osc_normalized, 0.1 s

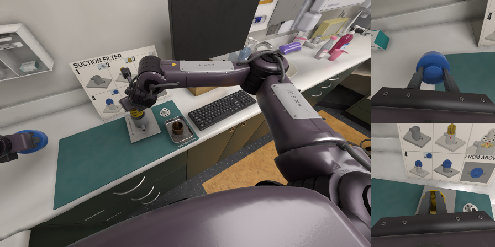R 583 90 173, 68 34 -65, 45 -89 0, 11. L 472 439 183, 63 33 -71, 19 -94 -27, 43. Base. Camera 127 -18 548, 59 -17 -79, -28 -96 0

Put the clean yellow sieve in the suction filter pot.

[-0.002, -0.004, -0.031, 0.000, 0.000, 0.000, 1.00, 0.000, 0.000, 0.000, 0.000, 0.000, 0.000, 0.40, 0.000, 0.000, 0.000]
